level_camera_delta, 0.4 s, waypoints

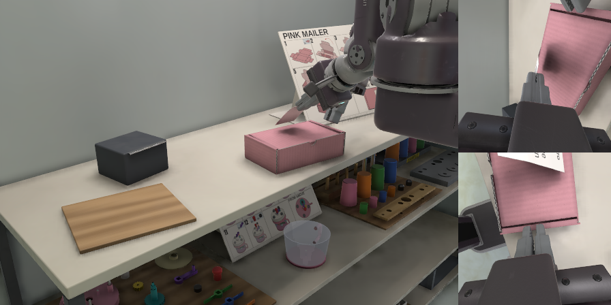R 250 321 1069, -37 90 -24, -55 -1 83, 7. L 165 266 993, -43 61 67, 33 79 -51, 0. Base. Camera 404, -1 36 93, 100 3 0

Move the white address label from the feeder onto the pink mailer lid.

R500500500500500500501 L523502503502503501499 B500500500
